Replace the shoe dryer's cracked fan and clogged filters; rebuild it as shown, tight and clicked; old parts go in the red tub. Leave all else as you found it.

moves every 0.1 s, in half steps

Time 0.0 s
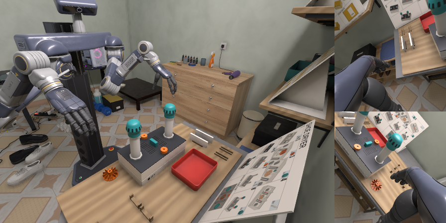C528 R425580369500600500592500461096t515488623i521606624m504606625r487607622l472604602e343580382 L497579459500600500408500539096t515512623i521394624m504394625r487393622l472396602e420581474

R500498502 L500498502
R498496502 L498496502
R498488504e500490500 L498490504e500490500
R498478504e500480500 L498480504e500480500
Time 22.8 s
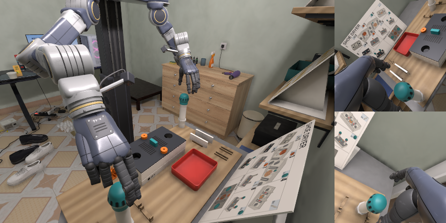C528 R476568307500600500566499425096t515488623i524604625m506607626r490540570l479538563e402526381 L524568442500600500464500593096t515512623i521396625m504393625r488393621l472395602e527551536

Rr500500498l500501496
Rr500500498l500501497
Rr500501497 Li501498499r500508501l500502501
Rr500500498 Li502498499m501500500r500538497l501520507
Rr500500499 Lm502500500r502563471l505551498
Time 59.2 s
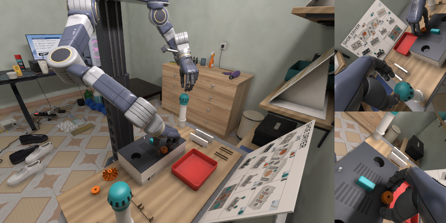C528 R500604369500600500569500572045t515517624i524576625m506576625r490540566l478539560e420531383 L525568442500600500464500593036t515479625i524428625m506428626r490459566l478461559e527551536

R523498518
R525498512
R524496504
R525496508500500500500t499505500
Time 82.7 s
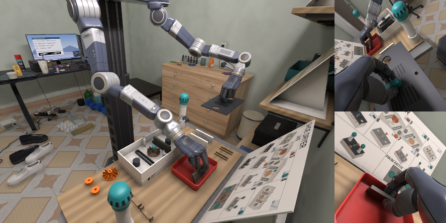C528 R535618359531591471566458438008t515534624i524556625m506557625r490543556l478542551e434557420 L584590457500600500569500572009t515465624i524441625m506441625r490459559l480462554e549531524

R492488505t500496500i500504500m500504500
R494480502506502506500t500491500i500511500m500511500r500498504l500498504
R496474500511502513500t500493500r500499503l500499503
R498472500515500515500r500498506l501498505
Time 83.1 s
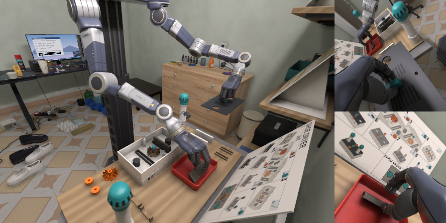C528 R534614360525594476567465435026t515526624i524567625m507567625r490542559l478540554e432557418 L584590457500600500569500572009t515465624i524441625m506441625r490459559l480462554e549531524

R498474502515498515500r500499504l501500503
R498472502515498515500m500501500r500500504l500500503
R496472504515496515500r500500502l500500502e516486479
R489466509509478515500r500500502
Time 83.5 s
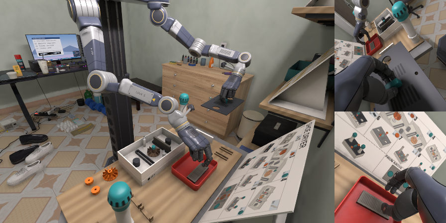C528 R534609361514598486573480435028t515525624i524568625m507568625r490541564l478540558e433555413 L584590457500600500569500572009t515465624i524441625m506441625r490459559l480462554e549531524

R477462518501456514500r500500502l501500501
R462468525499444512500r500500502l501500501
R453478532499440510500
R447486538499440510500r500499501l500499501
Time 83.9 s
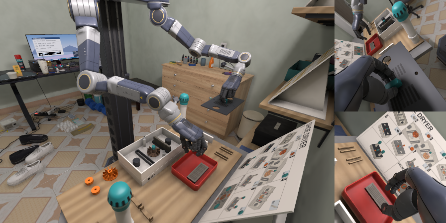C528 R526603367510599490595487470028t515525624i524568625m507568625r490541566l479540559e425555409 L584590457500600500569500572009t515465624i524441625m506441625r490459559l480462554e549531524

R443490542501440510500
R440494543501440510500
R440496543501440510500
R440498543503438510500
